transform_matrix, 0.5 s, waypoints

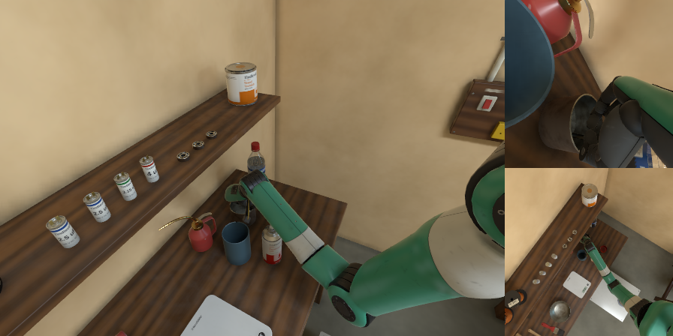R 632 -297 74, -9 -53 -84, 99 0 -10, 0, tips 25 44 133, 27 69 136, 9 54 84. Camera 241 287 786, 41 -68 -61, -87 -48 -5
matrix: -0.059 0.995 -0.085 0.632 0.849 0.005 -0.529 -0.297 -0.525 -0.103 -0.845 0.074; gripper: 0.000; thumb: 0.025 0.044 0.133; index: 0.027 0.069 0.136; middle: 0.009 0.054 0.084

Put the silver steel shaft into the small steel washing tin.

gripper: 0.007; thumb: 0.025 0.039 0.133; index: 0.026 0.077 0.136; middle: 0.009 0.054 0.092
